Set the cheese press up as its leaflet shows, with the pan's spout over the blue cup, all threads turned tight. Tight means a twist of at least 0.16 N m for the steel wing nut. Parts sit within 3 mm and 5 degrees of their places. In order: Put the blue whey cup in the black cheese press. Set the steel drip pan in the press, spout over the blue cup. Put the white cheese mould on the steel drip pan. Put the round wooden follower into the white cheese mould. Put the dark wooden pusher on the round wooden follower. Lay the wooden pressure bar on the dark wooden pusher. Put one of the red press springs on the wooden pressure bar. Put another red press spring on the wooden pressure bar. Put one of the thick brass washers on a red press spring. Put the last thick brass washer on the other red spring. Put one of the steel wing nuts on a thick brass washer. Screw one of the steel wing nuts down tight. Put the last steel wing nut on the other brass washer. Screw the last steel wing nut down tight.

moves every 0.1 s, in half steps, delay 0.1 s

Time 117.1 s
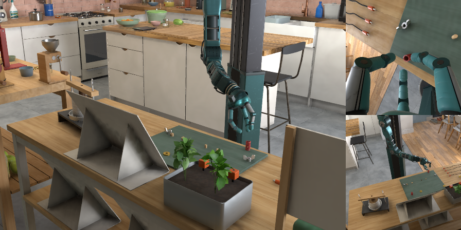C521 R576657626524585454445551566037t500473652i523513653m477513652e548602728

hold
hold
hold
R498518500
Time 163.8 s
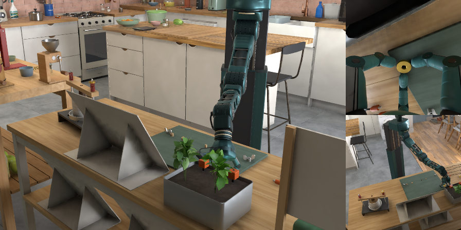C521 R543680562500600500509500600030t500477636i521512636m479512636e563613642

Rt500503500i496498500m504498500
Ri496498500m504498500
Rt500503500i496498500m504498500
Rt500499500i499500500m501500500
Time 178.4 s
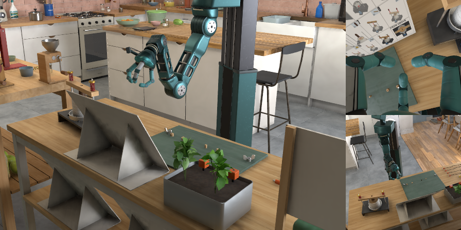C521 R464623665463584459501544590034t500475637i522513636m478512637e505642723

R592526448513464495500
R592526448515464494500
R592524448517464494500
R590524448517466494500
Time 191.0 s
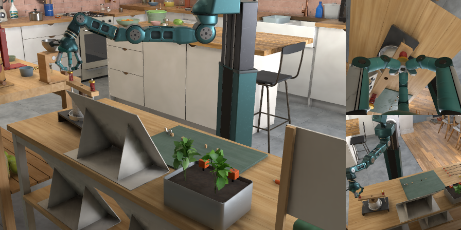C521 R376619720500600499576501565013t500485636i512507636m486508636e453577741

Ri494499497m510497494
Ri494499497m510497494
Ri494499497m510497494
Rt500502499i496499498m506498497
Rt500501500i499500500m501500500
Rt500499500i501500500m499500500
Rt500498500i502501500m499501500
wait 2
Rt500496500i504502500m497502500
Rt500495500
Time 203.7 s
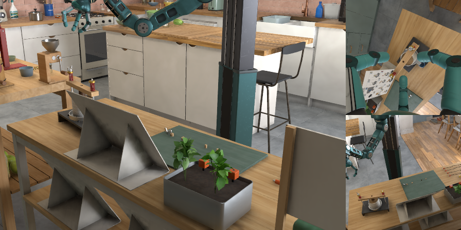C521 R382570730464588470568547557060t500462644i533519644m467519644e464570755

hold
hold
hold
R515490488502494500500t500503498i497498495m503498495
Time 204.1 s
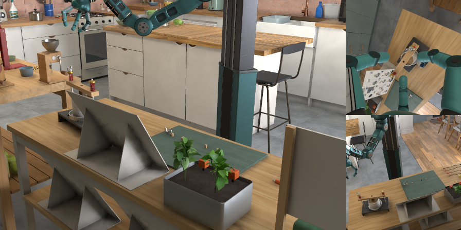C521 R381570730464589470568547557060t500462644i533519644m467519644e464570755

R533486474502488500500t500511492i492495492m508495492
R555502456504480500500t500512493i490494493m510494493
R570526445506472503500t500502500i499499501m501499501
R579546442507466507500t500499501i497498498m503498498
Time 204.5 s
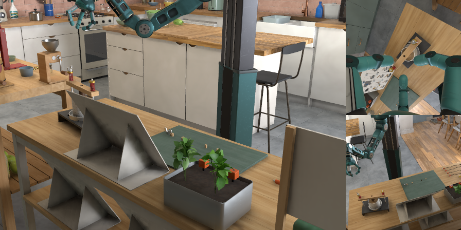C521 R392571722467589468559546567040t500472638i525514638m475514638e467575752

R578558446507464509500t500495500i497498499m503498498
R576564452507464513500t500504496i500500497m500500497
R569564457506464515500t500501497i498499499m502499499
R565564461506466517500t500502499
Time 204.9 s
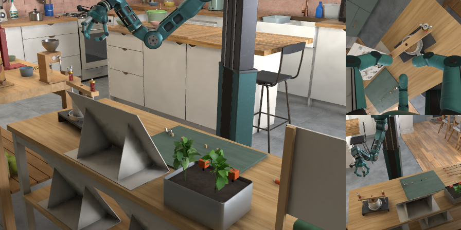C521 R408583711467588465535546581040t500471637i524514636m476514636e478589749

R561564462506466519500t500503500
R558564464506466521500t500503499i499499499m501499499
R558562466506468521500t500505498i496498498m504498498
R558562468506468521500t500500499i499500500m501500500
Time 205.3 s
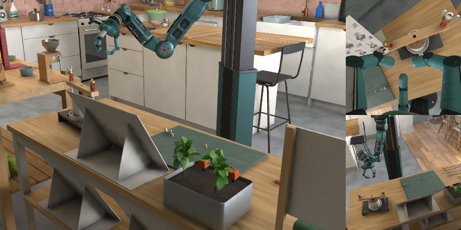C521 R420597703463584461508545589034t500474636i522513635m478513635e492599748

R556564470508468521500t500501499i498499499m503498499
R556566470510468519500t500500502i501501502m499501502
R558568468510466517500t500500501m499501501
R558568468513466513500t500500501
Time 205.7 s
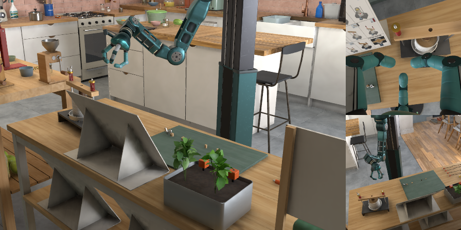C521 R432610697460581457480538590033t500475636i521512636m479512636e506606747

R560570468517466510500
R558568470519468506500
R556566470520468500500
R553564472523468496500
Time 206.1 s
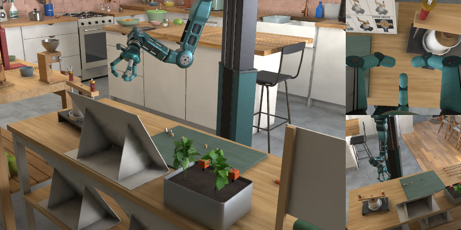C521 R444625690466585459457525587034t500475636i522513637m478513636e513609746

R553560472525468495500
R551558474525470493500
R549556473523470491500
R549554473523470489500
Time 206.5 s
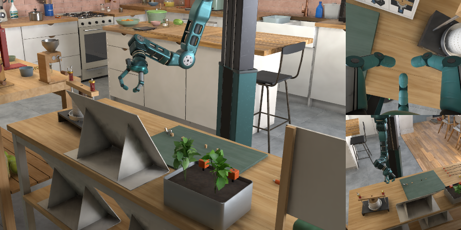C521 R456638685479593469439513578034t500475636i522513637m478513636e514609742

R551552474523470489500
R553552474523470491500
R553552474523468491500
R555554474521468490500
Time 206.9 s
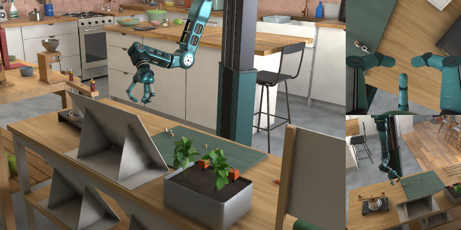C521 R467649679491598482424505564034t500475636i522513637m478513636e513607737

R559554472521468492500
R566554471519466494500
R570552470517466496500
R574546470512466497500
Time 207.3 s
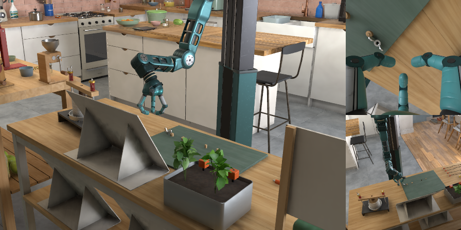C521 R481661674499600495410501544034t500475636i522513637m478513636e514606730

R574540472508466497500
R561526479506472499500
R544512485504482500500
R523504493500490500500
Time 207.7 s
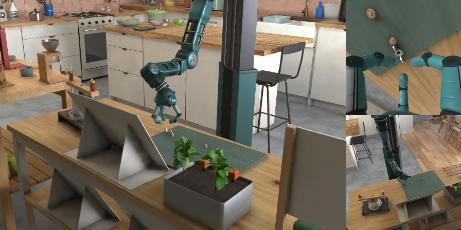C521 R494667669499600500403499526034t500475636i522513637m478513636e517606726

R508502499
hold
hold
R500518500500504500500
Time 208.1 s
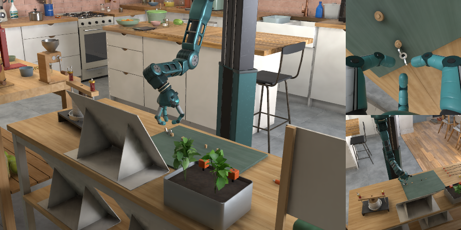C521 R495667669500600500403500524034t500475636i522513637m478513636e517606726

R500538500500508500500
R500548500500508500500
R500548500500504500500
R500538500
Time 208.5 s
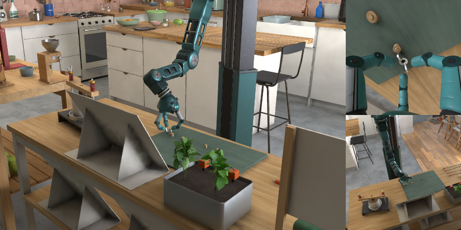C521 R495676669500600500404500528034t500475636i522513637m478513636e517605725

R500524500
R500512500
R500504500
hold
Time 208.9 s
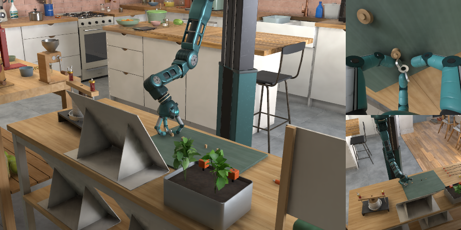C521 R495680669500600500404500528034t500475636i522513637m478513636e516605725

hold
Rt500505500i495497500m504498500
hold
Rt500505500m504498500
Rt500503500i495497499m504498500
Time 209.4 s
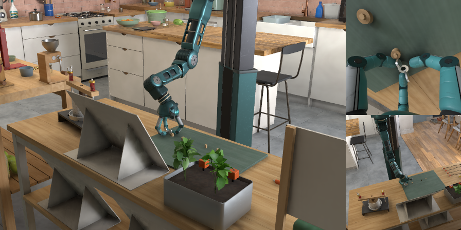C521 R495680669500600500404500528025t500479636i517510637m481511636e516605725

Rt500503500i495497500m504498500
Rt500503500m504498500
Rt500504500i496498500m504497500
Rt500499500i500500499m505497500
hold
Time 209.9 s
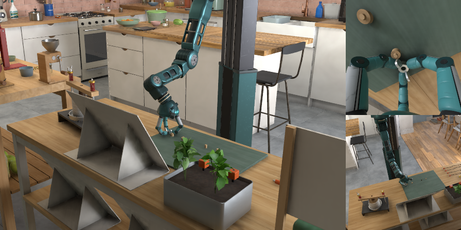C521 R495680669500600500404500528017t500483637i514508637m485509637e516605725

Rt500501500i498499499m501499499
Rt500504498i494497497m503498497
Rt500505498i493496496m505497496
Ri494497497m504498497
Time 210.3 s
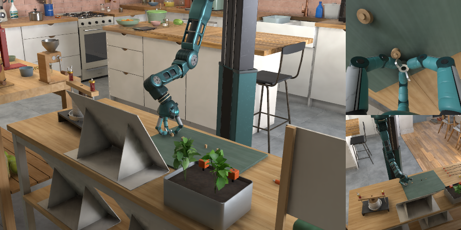C521 R495680669500600500404500528015t500483636i514508637m487508637e516605725

Ri494496496
R500488500m504498496
R498468500500502500500
R492444503496510502500t500503498i493496496
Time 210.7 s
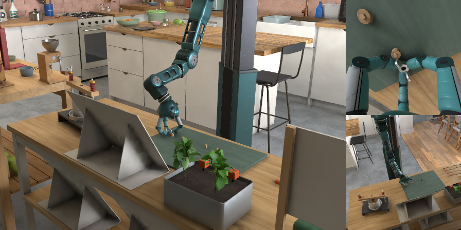C521 R495678669500600500404500528014t500484636i514508637m487507636e517605725

R481424506489520505500m504498498
R473416509485526506500m505497498
R469422511481528510500t500504498i492496495m506497497
R469432511477528511500i492495495
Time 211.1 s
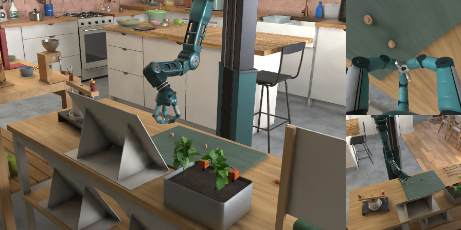C521 R490662669495600492409499542014t500484636i513508637m487507636e520609733

R469440509475528511500
R469444509475528511500m506497496
R469448509475528511500
R467450508475528509500
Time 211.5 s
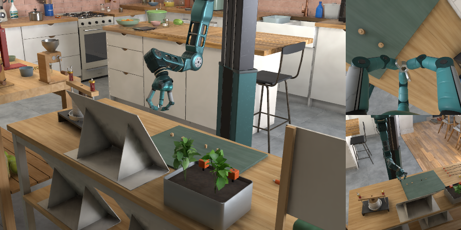C521 R483650671484596476420501560014t500485636i513508637m487507636e525611741

R465450508475528509500
R463450510475528509500
R461450510477528507500
R455448509479532504500
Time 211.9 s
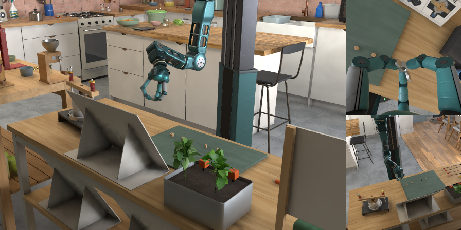C521 R475639673472589464433509574014t500485636i513508637m487507636e528612746

R451444509482534498500
R447444508489534493500
R443444508495536489500
R441450507500534484500
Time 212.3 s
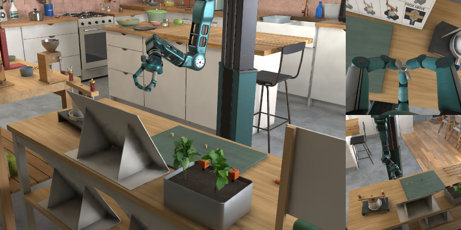C521 R465627675465586462453519586014t500485636i513508637m487507636e524611744

R441454505504532480500
R441458505508530479500
R441460504510530479500
R441466504513530477500
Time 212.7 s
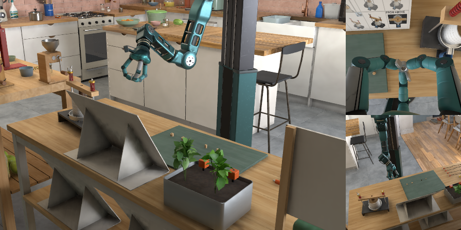C521 R452618676470592473478521595014t500485636i513508637m487507636e509606736

R441470504513528475500
R437472503513528477500
R431476502513528477500
R426482500513528477500
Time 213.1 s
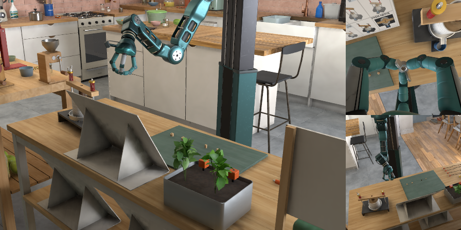C521 R440612677483598487501514599014t500485636i513508637m487507636e494596728

R418488499512528479500
R410500498512528483500
R404514495510526485500
R416522493507522491500
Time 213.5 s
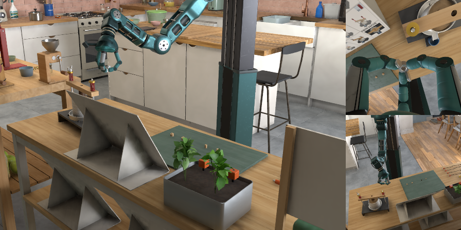C521 R422611677497600498523503597014t500485636i513508637m487507636e479581723

R440524493502514496500
R466520496500508502500
R486510498
Ri491496494m506498497
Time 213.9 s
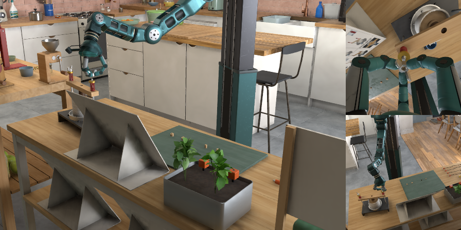C521 R411615677501600500532499595014t500485636i513508637m487507636e474574721

hold
hold
R500504500
R500508500504500502500
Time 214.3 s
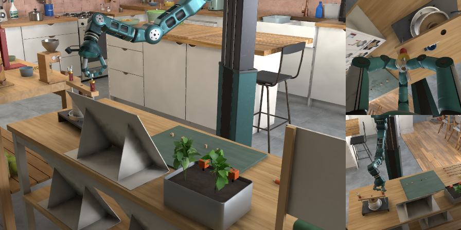C521 R411615676500600500532500595014t500485636i513508636m487507636e474575722

R500510500506500503500
R502510500
R502510500
R500510500i491496494m506498496
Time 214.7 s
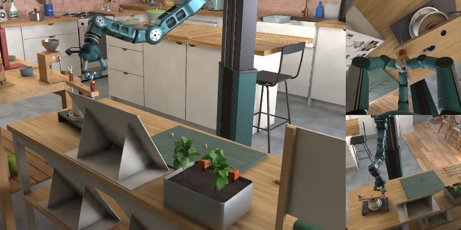C521 R411617676499600503532498595014t500485636i513508636m487507636e475575721

R500508500i491496494m506498496
R500508500i491496494m506498496
R500508500i491496494m506498496
Ri491496494m506498497
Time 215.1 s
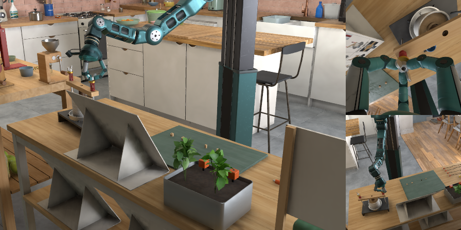C521 R411619677498600502532498595013t500485635i513508636m487507636e475576721

Rt500503498i491496494m506498497
R498500500i491496494m506498497
Ri491496494m506498497
Ri491496495m506498497
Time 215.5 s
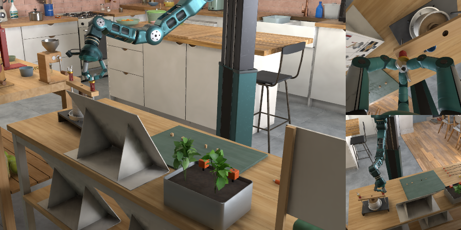C521 R411619677499600503532498595014t500485635i513508636m487507636e475575721

Ri491496495m506498497
Ri491496495m506498497
Ri491496495m506498497
R500502500t500502499i495498497m504499498
Rt500501500i499500500m501500500
Rt500499500i501500500m499500500
Rt500498500i501501500m498501500
Rt500498500
hold
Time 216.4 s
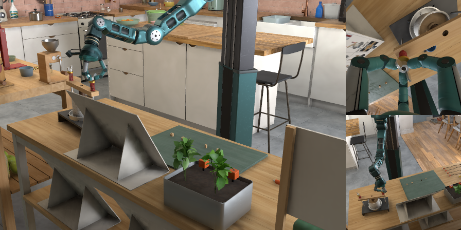C521 R411619677498600503532498595017t500483635i515509637m486508636e475576721

Rt500496500i503502500m496502500
R500500500t500495500
hold
Rt500499500m498501500
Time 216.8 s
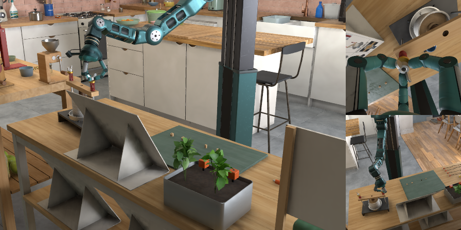C521 R411619677499600503532498595025t500478636i518510637m483510636e475576721

R500500500498500502500t500498501i503502500m496502501
R502500500494500501500t500498501
R502500500490500503500t500496501i504502500m496502501
R504500500483500506500t500496500i504502500m496502500
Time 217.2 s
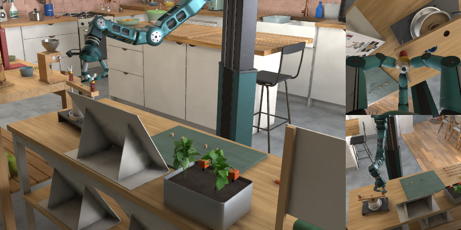C521 R411619676497600499532502595031t500476636i521512637m479512637e476578722

R506502503475500507500t500496500
R506504505471500509500t500495500i504502500m496502500
R503504506469500509500t500497500
R505504507467500508500t500495500i505503500m495503500
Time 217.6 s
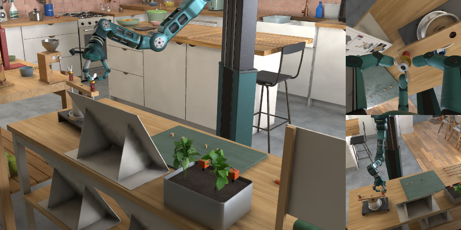C521 R412620676491597479531523592041t500471636i525514637m475514637e481587729

R505502507469500509500t500497500i503502500m497502500
R507502509471500507500t500495503i505503504m495503504
R505498511477498506500t500496505i504502505m496502505
R505496513483498504500t500495507i505503507m495503507
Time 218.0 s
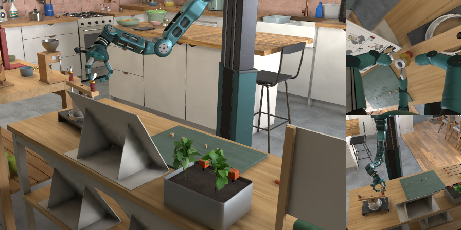C521 R413619678486590460529543586053t500466639i530517640m470517640e487593736

R503498508490500503500
R502500504
hold
hold
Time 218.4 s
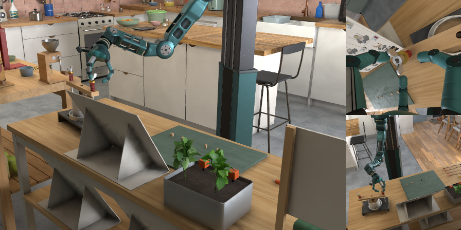C521 R414619679485588455529547583060t500463644i533519644m467519644e488595738

hold
R481500512t500499500
R465498526
R473498541
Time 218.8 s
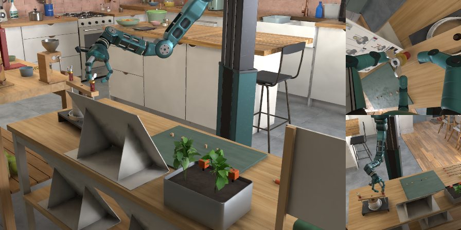C521 R411619681485588456528547584061t500461644i533519644m467519645e485593739

R492500549500500500500
R521502543t500502500
R541500527
R549498497t500504499
